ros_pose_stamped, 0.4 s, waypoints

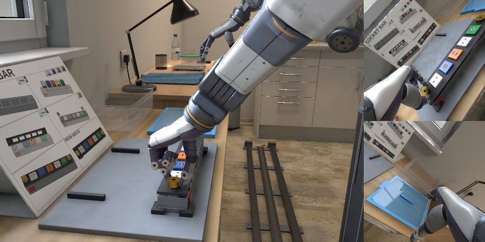R 309 -411 236, 0 0 -100, 100 0 0, 96, tips 15 -12 123, 21 106 124, 4 106 125, -13 107 122, -28 104 102. L 369 233 76, 1 2 -100, -93 36 0, 9, tips 14 -29 124, 19 -62 125, 7 -44 70, -10 -42 62, -22 -41 56. Base. Camera 275 823 368, 13 -95 -28, -99 -14 0
right_pose: {position: {x: 0.3090, y: -0.4106, z: 0.2358}, orientation: {x: -0.707, y: -0.707, z: 0.000, w: 0.000}}
right_gripper: {position: 0.0960}
right_thumb: {thumb_x: 0.0149, thumb_y: -0.0120, thumb_z: 0.1231}
right_index: {index_x: 0.0211, index_y: 0.1056, index_z: 0.1242}
right_middle: {middle_x: 0.0039, middle_y: 0.1063, middle_z: 0.1253}
right_ring: {ring_x: -0.0126, ring_y: 0.1067, ring_z: 0.1216}
right_little: {little_x: -0.0281, little_y: 0.1044, little_z: 0.1022}
left_pose: {position: {x: 0.3691, y: 0.2325, z: 0.0758}, orientation: {x: -0.564, y: 0.826, z: 0.005, w: 0.009}}
left_gripper: {position: 0.0094}
left_thumb: {thumb_x: 0.0135, thumb_y: -0.0286, thumb_z: 0.1243}
left_index: {index_x: 0.0186, index_y: -0.0618, index_z: 0.1251}
left_middle: {middle_x: 0.0065, middle_y: -0.0444, middle_z: 0.0702}
left_ring: {ring_x: -0.0101, ring_y: -0.0419, ring_z: 0.0619}
left_little: {little_x: -0.0217, little_y: -0.0410, little_z: 0.0559}
base: {forward: 0.0000, left: 0.0000, turn_left: 0.000}

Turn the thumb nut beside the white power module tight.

right_pose: {position: {x: 0.3092, y: -0.4103, z: 0.2358}, orientation: {x: -0.707, y: -0.707, z: 0.000, w: 0.000}}
left_pose: {position: {x: 0.3701, y: 0.2338, z: 0.0756}, orientation: {x: -0.564, y: 0.825, z: 0.006, w: 0.010}}
left_gripper: {position: 0.0000}
left_thumb: {thumb_x: 0.0093, thumb_y: -0.0482, thumb_z: 0.1216}
left_index: {index_x: 0.0223, index_y: -0.0446, index_z: 0.1209}
left_middle: {middle_x: 0.0065, middle_y: -0.0444, middle_z: 0.0694}
left_ring: {ring_x: -0.0102, ring_y: -0.0419, ring_z: 0.0613}
left_little: {little_x: -0.0214, little_y: -0.0410, little_z: 0.0560}
base: {forward: 0.0000, left: -0.0001, turn_left: 0.000}
